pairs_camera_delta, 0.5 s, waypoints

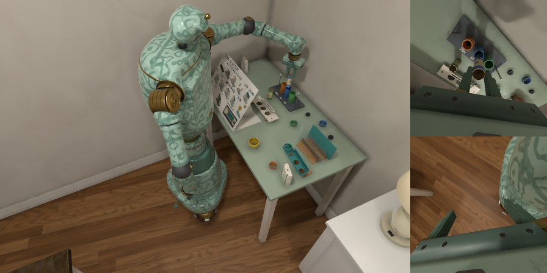R -145 379 1589, -33 55 77, 50 -59 63, 110. L 510 -366 1568, 8 65 76, 77 44 -46, 27. Base. Camera 1956, -8 -64 -77

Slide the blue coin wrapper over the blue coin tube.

R: position x=+0 y=+0 z=+0 | L: position x=+5 y=-5 z=+9 rotation rx=+0.3 ry=+0.2 rz=-0.2 grip=-1 | base forward=+0 left=+0 turn_left=+0.0
